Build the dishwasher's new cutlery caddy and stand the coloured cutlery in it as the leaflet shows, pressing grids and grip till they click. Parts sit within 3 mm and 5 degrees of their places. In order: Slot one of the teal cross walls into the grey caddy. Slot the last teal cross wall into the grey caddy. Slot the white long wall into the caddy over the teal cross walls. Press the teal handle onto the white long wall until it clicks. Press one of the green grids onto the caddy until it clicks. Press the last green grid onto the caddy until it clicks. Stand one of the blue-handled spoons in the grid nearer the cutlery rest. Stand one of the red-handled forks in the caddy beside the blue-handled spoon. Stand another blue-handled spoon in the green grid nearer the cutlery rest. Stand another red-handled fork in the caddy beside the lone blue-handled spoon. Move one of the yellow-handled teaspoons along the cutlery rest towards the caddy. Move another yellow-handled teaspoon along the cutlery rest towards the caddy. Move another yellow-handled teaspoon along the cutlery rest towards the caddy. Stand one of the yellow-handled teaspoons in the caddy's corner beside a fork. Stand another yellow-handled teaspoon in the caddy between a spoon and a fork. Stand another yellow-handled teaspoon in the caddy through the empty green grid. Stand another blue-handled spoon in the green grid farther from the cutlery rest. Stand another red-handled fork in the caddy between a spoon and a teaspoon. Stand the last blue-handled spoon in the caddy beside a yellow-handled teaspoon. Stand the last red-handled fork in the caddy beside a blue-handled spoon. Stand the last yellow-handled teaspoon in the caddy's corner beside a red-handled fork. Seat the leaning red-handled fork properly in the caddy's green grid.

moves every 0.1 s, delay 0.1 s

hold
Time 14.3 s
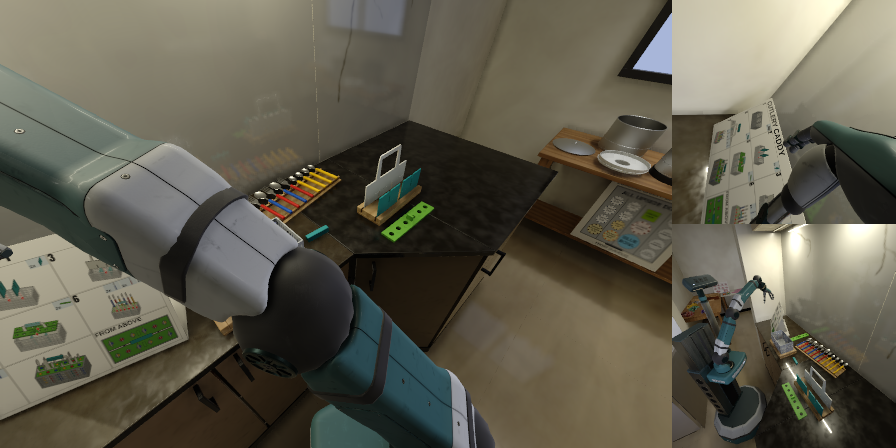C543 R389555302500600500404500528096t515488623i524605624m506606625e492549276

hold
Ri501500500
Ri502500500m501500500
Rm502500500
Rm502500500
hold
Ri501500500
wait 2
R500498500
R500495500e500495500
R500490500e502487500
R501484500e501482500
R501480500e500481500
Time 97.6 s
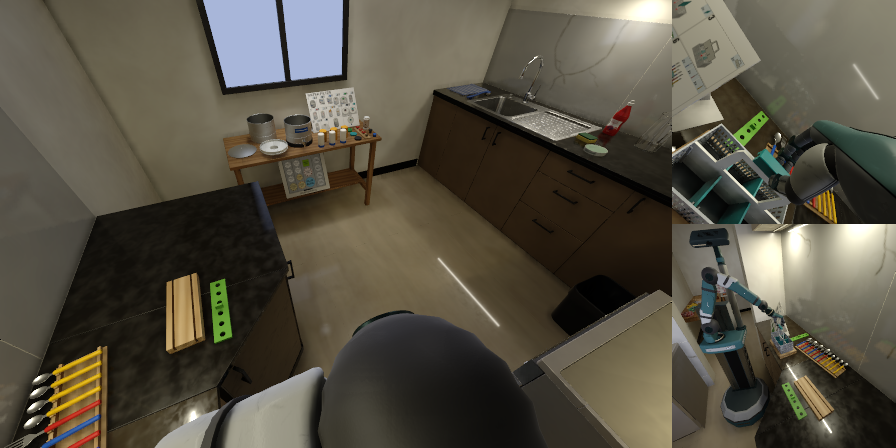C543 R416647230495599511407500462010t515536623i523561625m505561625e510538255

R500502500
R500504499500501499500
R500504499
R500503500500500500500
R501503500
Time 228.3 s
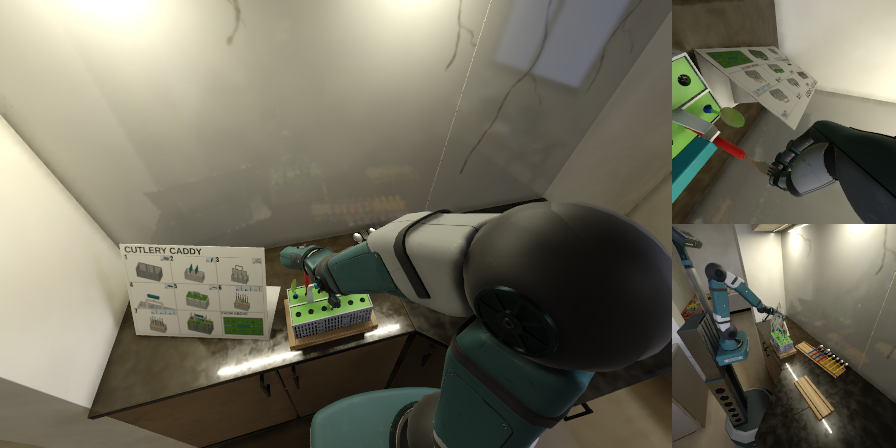C543 R479635363513559580401505513000t516540625i523552626m507552626e533533272

hold
hold
hold
R499501499496502502500
R499503498492504503500
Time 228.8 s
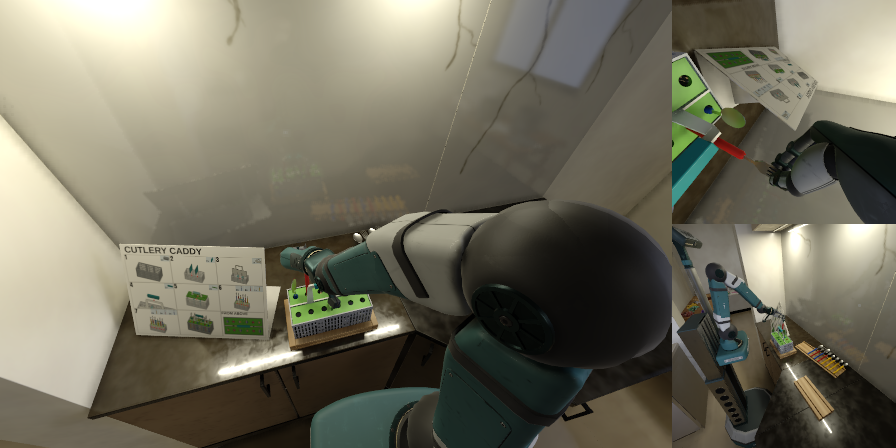C543 R479635363514561578401504514000t516540624i524553626m507552626e533533272

R499503497490505504500
R499503496490506505500
R499504497489507505500
R499504497489507504500
R499504497489507504500
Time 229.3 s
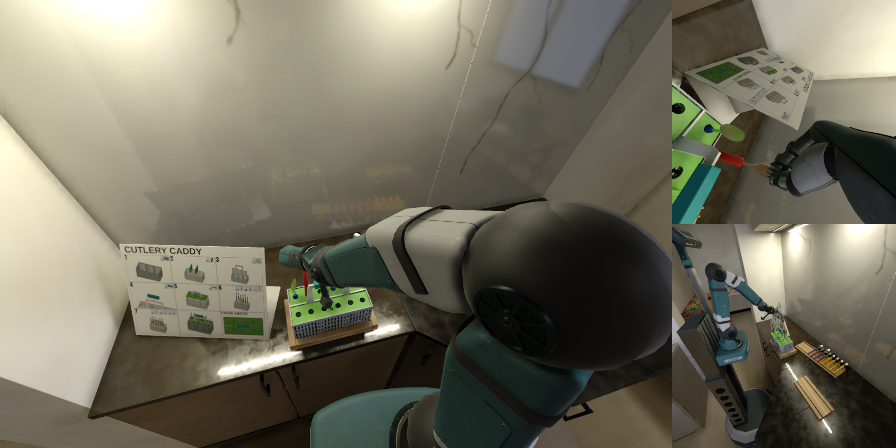C543 R478638361517576563403500526000t516540624i524553626m507552626e534533272

R499504497489508504500
R499505497489508504500
R499505498490508504500
R499505498490508504500
R499504498490509503500
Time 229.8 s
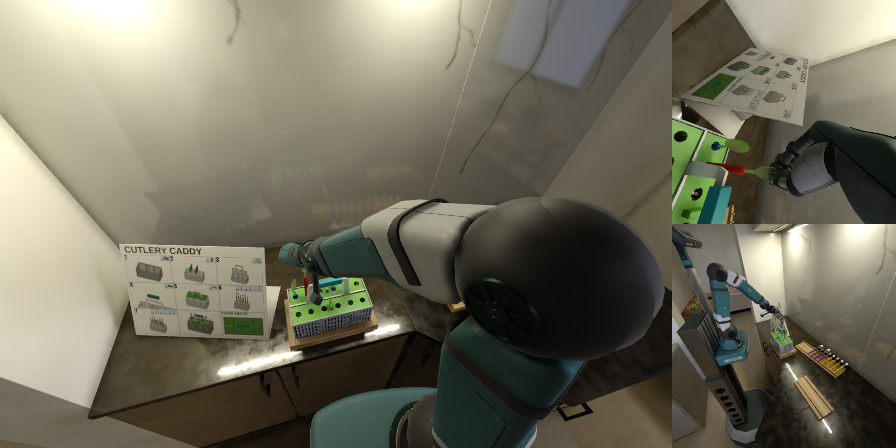C543 R478641359519588544409499540000t516540624i524553626m507552626e532533274

R499504498490509503500
R499505498490509503500
R499505498490509503500
R499505498490509503500
R499505499491510503500
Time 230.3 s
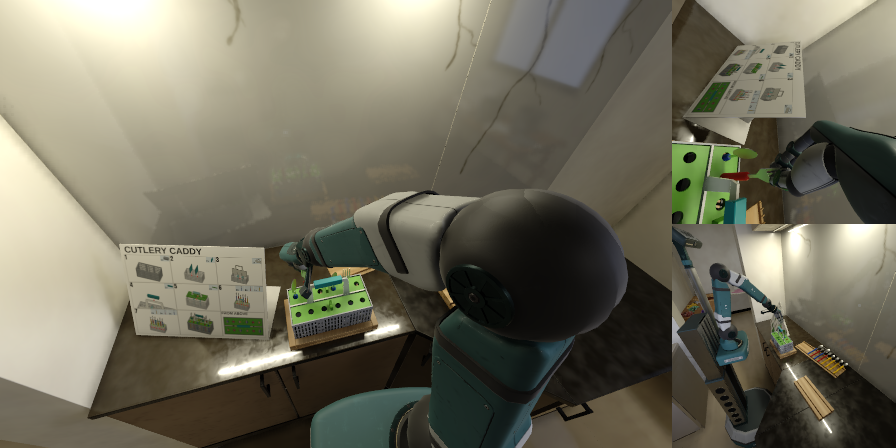C543 R478644357519595523417503556000t516540624i524553626m507551625e531534277

R499505499491510503500
R499505498491510502500
R500505499491510502500
R500505499491510502500
R499505499491511502500
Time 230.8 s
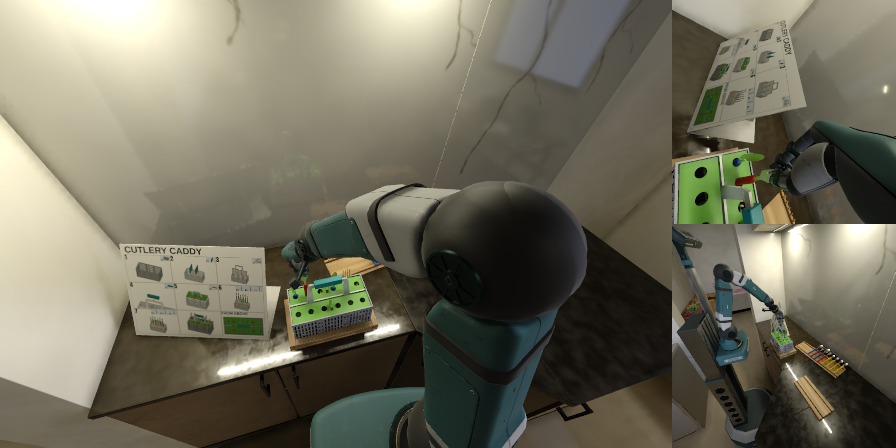C543 R478647356518598503429511570000t516540625i524553627m507551625e528535280

R500506499491511502500
R500506500492511502500i499493497m500497499
R500506499492510501500
R500505499492510501500
R499505500492511501500
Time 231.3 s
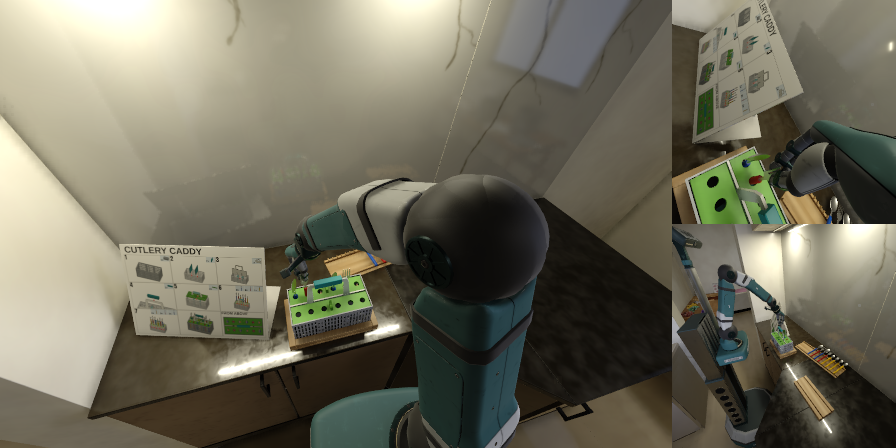C543 R478650355514598484445521581000t516539625i525553626m507551625e526537285

R500506500492511501500
R500507499493511500500
R500508499493510500500
R500510500496507500500
R500512500498503500500
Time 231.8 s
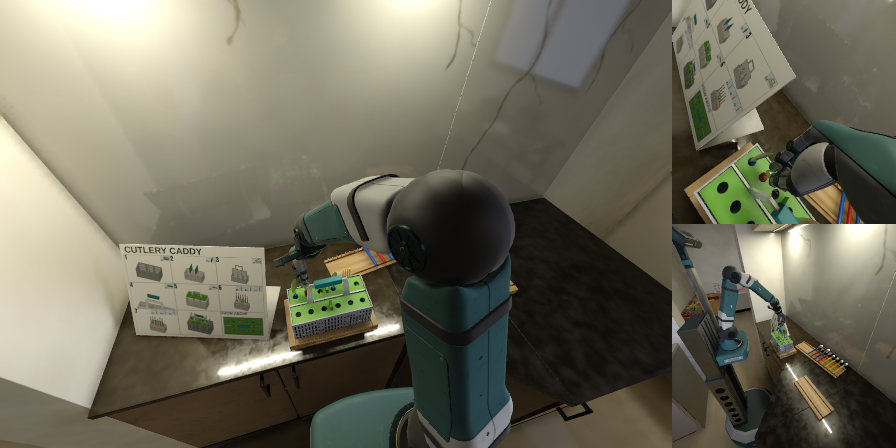C544 R478654355508595470460530587000t516539625i525553626m507552626e523539289

R500508499499501500500
R500503498
hold
hold
hold
R498500498
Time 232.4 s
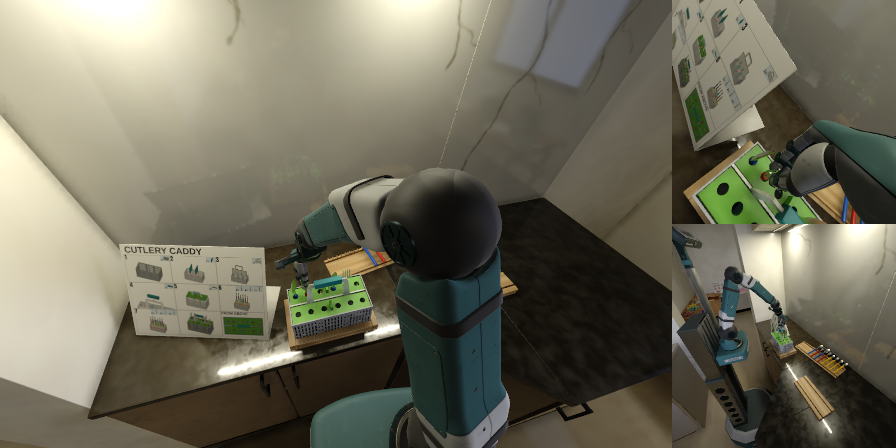C544 R478657355508595470461531587000t515539625i525553626m507552626e523539291

R498501497
R498503497
R499504498
hold
hold
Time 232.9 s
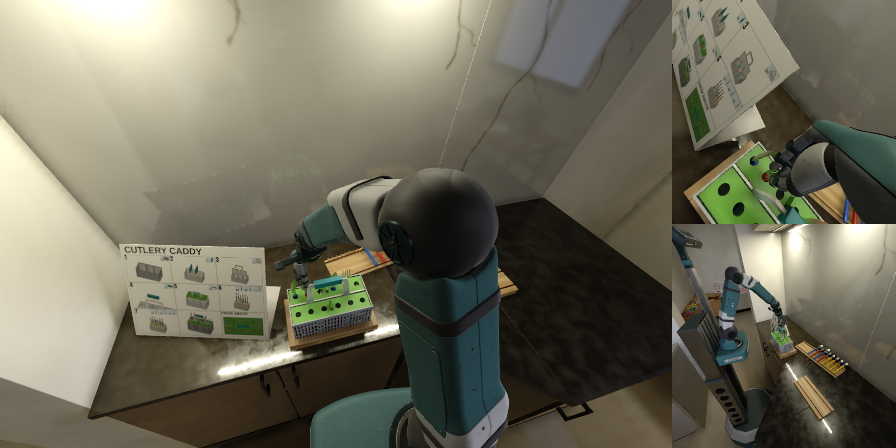C544 R478658355508595470461531587000t515539625i525553626m507553626e522539291

R499501498
hold
Rt501510497i499496499m499496499
Rt500503499i500499500m500499500
Rt500499500i500501500m500501500
Rt500497500i500503500m500503500
Rt500495500i500505500m500506500
Rt500493499i500508499m500509499
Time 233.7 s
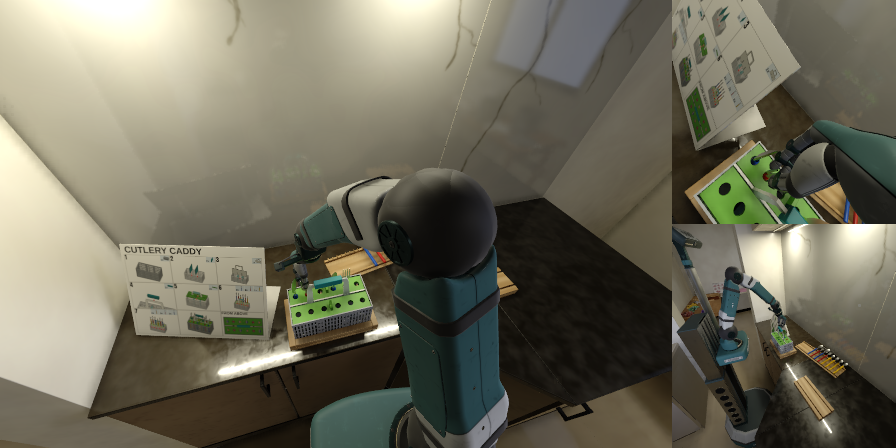C543 R478658354508595469461531587004t515536625i525556626m507555626e522540291

Rt500496499i499506499m500506499
Rt500499500i499503500
R500497500t500501500i499500500m499500500
R500487500
R501476501500501500500t500497500i500503500m500503501
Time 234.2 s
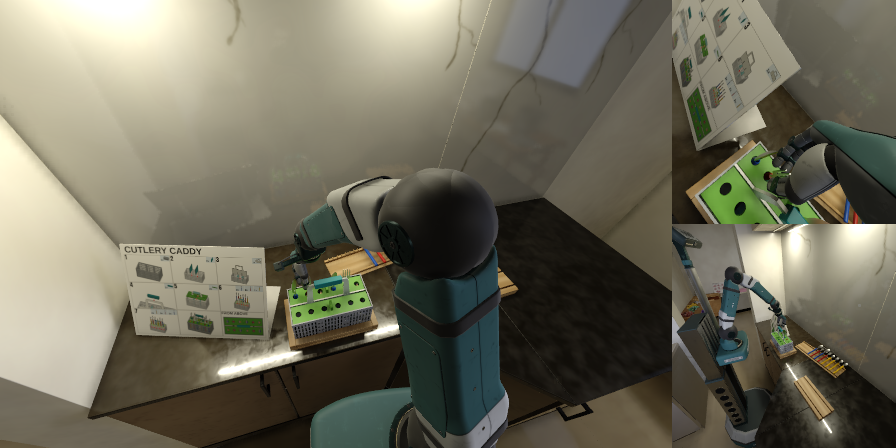C544 R478655354508595470461531587013t515533624i524560626m506561625e523539290

R510474508500505501500i500504500m500503500
R520480517500510501500m500503500
R528494525500514502500
R534507529500516502500
R537513531500517502500
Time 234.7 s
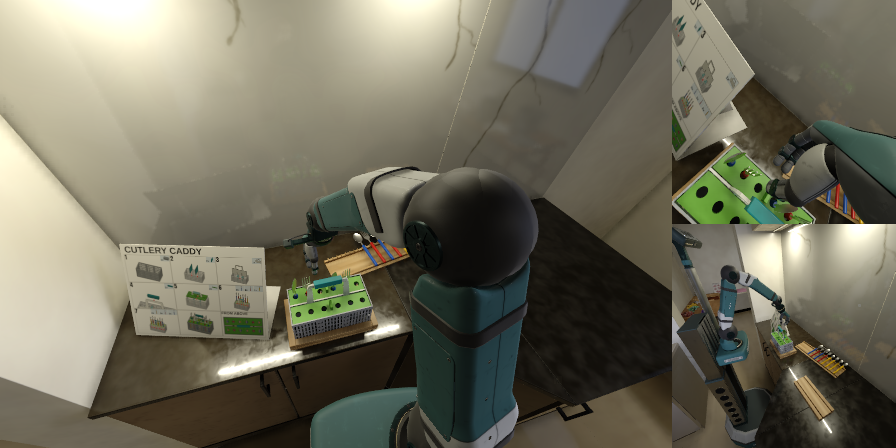C543 R488649364499595469478530593020t515530625i524564626m506564625e528538290

R538513531500518502500
R540513531500518503500
R541513531501518503500
R542513530502517503500
R543513530502517503500
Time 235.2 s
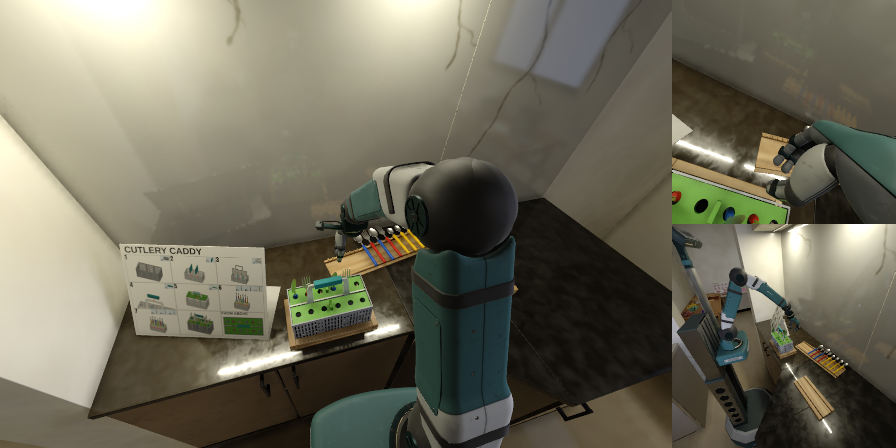C543 R510657382482595473512529595020t515529625i524564626m506564625e532542300

R544512530501518503500
R545512531501518503500
R545513531502517503500
R545514530502516503500
R544515529502516503500
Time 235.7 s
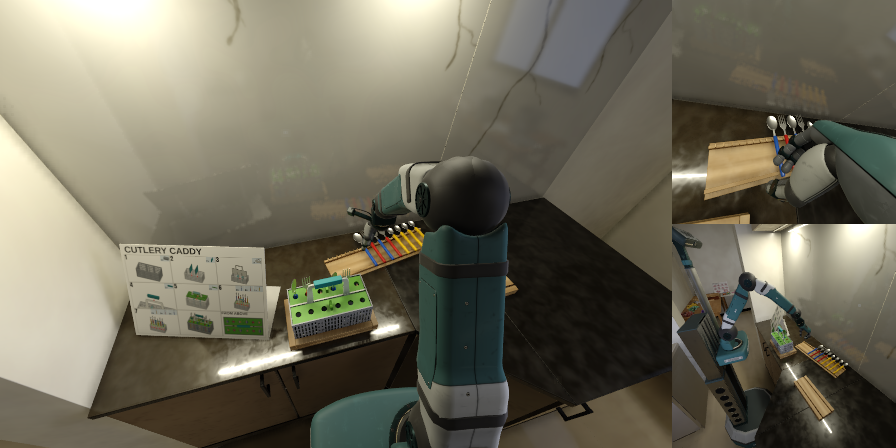C543 R530663397471594481538529588020t515529625i524564626m506564625e539549312

R544516529503516503500
R543516529503515503500
R543517528502514503500
R543517528502514503500
R543516528503514503500
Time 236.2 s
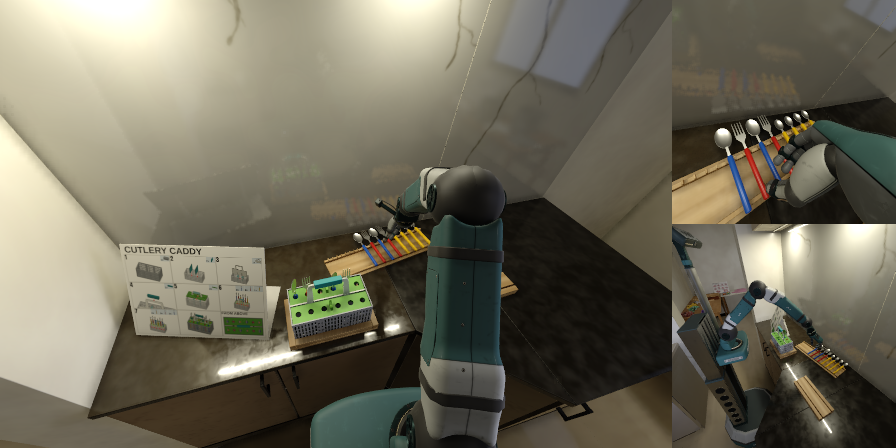C543 R553671413462592494560530574020t515529625i524564626m506564625e549560324

R543516528503514503500
R543515528503513503500
R543513529503513502500
R543512529503512502500
R542512529503512502500
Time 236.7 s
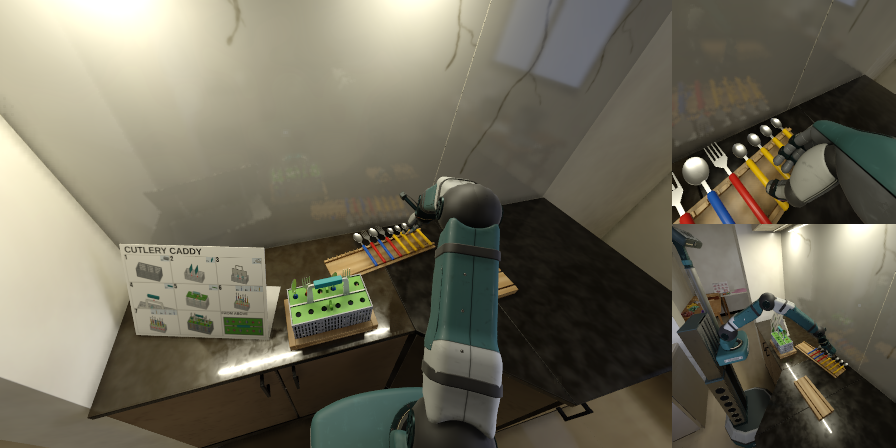C543 R575679430457590508575530559020t515529625i524564626m506564625e559576334

R540512528503512502500
R535514523503510502500
R527516518503507501500
R517517512502504501500
R508515506501502500500
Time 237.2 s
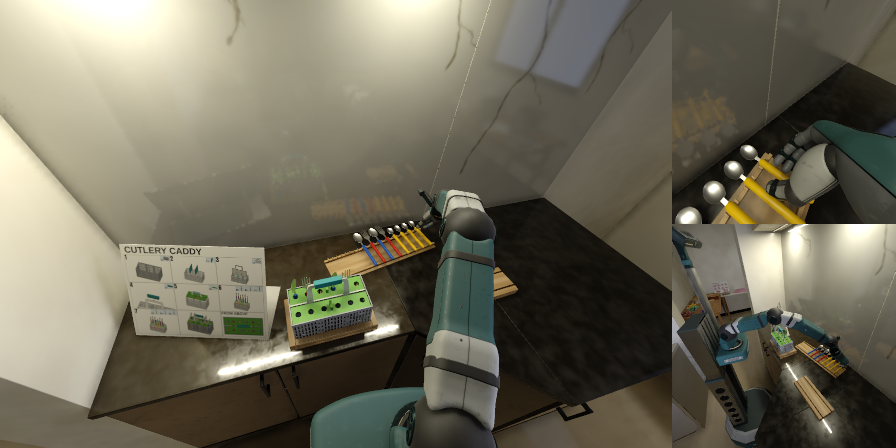C544 R592687442456588518582532547020t515529625i524564626m506564625e566594340

R504509502501501500500
hold
hold
hold
hold
R500509501500501500500
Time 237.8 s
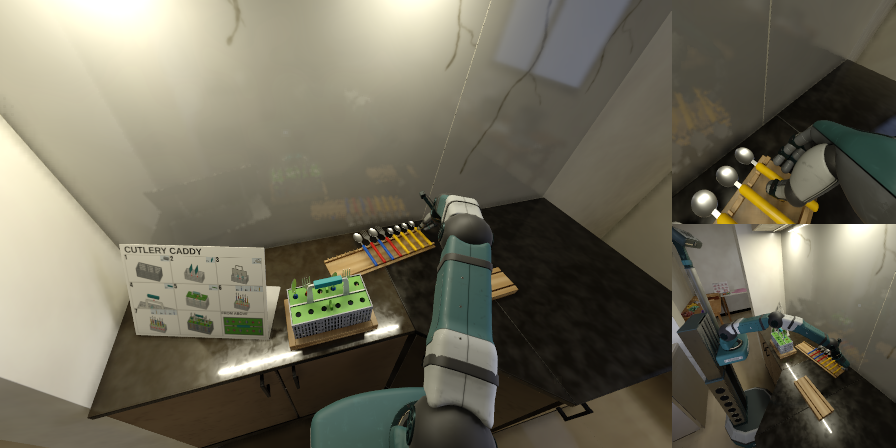C543 R593689442456588519583531547020t515529625i524564626m506564625e567596340

R501519502501501501500
R501520502
R500514501
R500507500500500500500
hold
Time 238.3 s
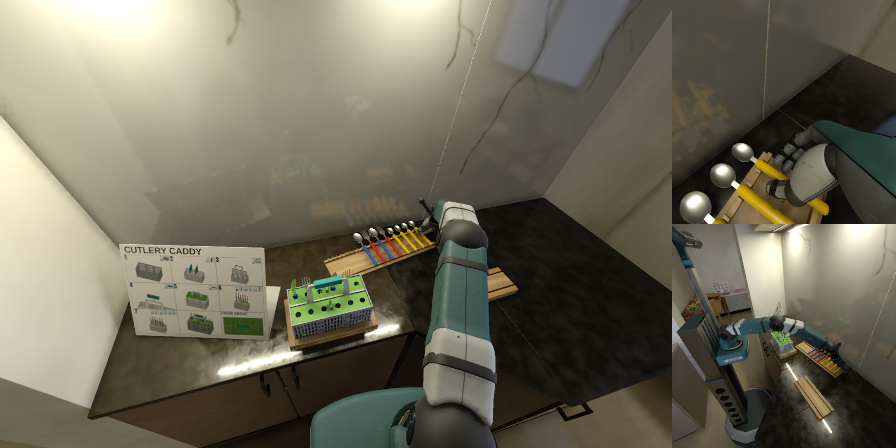C543 R593696443456588520583531546020t515529625i524564626m506564625e567602341

hold
Rt500506500i500494500m500495500
hold
Rt500506500i500494500m500495500
Rt500505500i500494500m500495500
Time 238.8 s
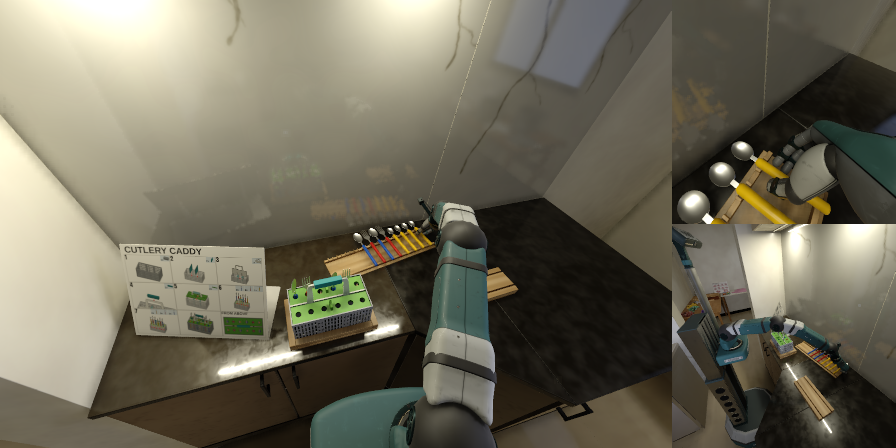C543 R593697443456588520583531546011t515534625i524560626m506560625e567602341

Rt500500499i500499500m500495500
Rt500502499i500497499m500499500
Rt500506498i499496498m500499499
Rt501511497i499494498m500498498
R500498500
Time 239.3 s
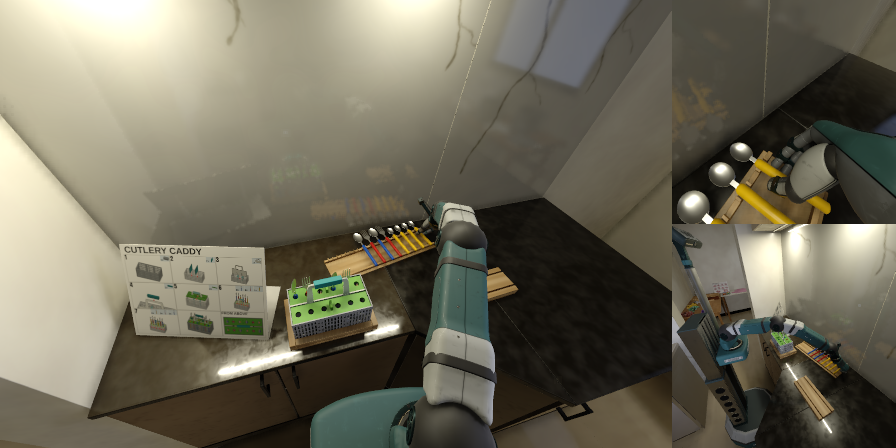C543 R593697443456588520583531546009t515534624i524558626m506558625e567602341

R500492500
R500485500
R500480500m500496498
R500480500
R500488500
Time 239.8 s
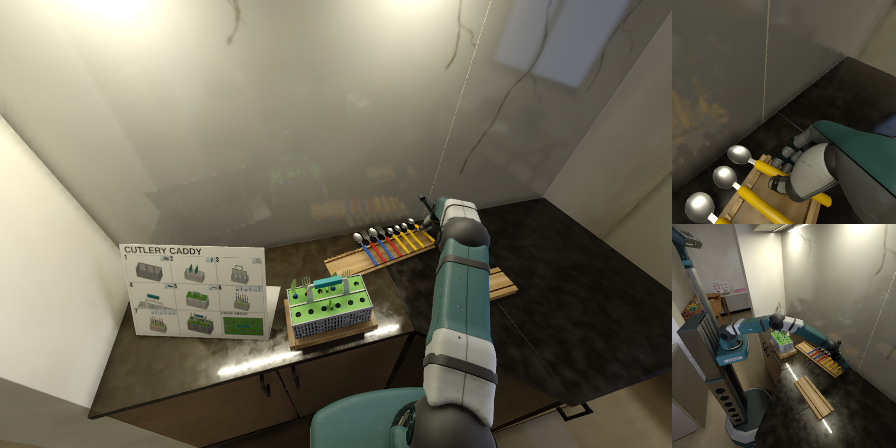C543 R593690443456588520583531546008t515535624i524558626m507558625e567597340

hold
hold
hold
hold
R492493496500501501500
R482487492500501502500
